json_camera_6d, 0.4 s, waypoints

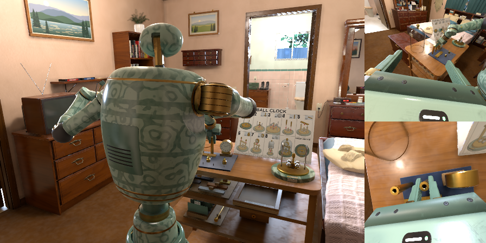R 179 118 1462, 17 77 61, 94 5 -34, 17. L -333 -107 1397, 93 16 33, 27 32 -91, 110. Base. Camera 537, -2 -97 -23
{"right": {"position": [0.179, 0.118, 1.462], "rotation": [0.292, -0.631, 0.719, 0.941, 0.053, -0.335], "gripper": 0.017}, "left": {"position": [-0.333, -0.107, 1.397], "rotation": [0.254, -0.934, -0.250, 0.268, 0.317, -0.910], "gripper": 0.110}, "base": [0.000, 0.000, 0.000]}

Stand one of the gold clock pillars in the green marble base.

{"right": {"position": [0.178, 0.069, 1.450], "rotation": [0.294, -0.631, 0.718, 0.939, 0.049, -0.341], "gripper": 0.000}, "left": {"position": [-0.333, -0.107, 1.397], "rotation": [0.254, -0.934, -0.250, 0.269, 0.316, -0.910], "gripper": 0.110}, "base": [0.000, 0.000, 0.000]}
